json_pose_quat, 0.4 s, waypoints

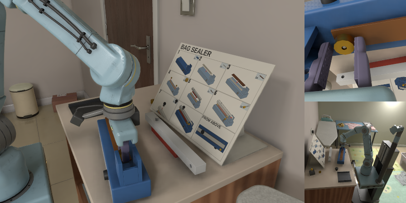R 361 -246 79, 0 1 -100, 16 99 1, 32. Base. Camera 211 -688 398, 43 81 -40, 88 -48 -2
{"arm": {"position": [0.361, -0.246, 0.079], "rotation": [0.002, -0.082, -0.997, -0.005], "gripper": 0.032}, "base": [0.000, 0.000, 0.000]}

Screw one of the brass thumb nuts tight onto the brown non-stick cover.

{"arm": {"position": [0.349, -0.249, 0.079], "rotation": [-0.002, 0.314, -0.949, -0.007]}}
